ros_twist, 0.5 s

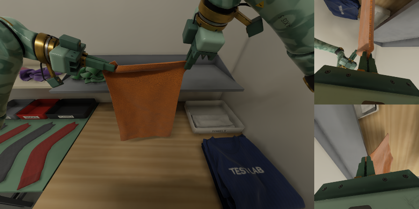R 474 -97 496, 47 11 -88, -88 2 -47, 3. L 465 144 491, 27 -88 -39, 96 25 10, 3. Base. Head 0 40. Camera 142 0 610, 76 0 -64, 0 -100 0

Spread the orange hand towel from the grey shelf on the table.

right_twist: {linear: {x: 0.000, y: 0.000, z: 0.000}, angular: {x: 0.00, y: 0.00, z: 0.00}}
right_gripper: {position: 0.000}
left_twist: {linear: {x: 0.000, y: 0.000, z: 0.000}, angular: {x: 0.00, y: 0.00, z: 0.00}}
left_gripper: {position: 0.000}
cmd_vel: {linear: {x: 0.000, y: 0.000}, angular: {z: 0.000}}
head: {pan: 0.00, tilt: 0.00}
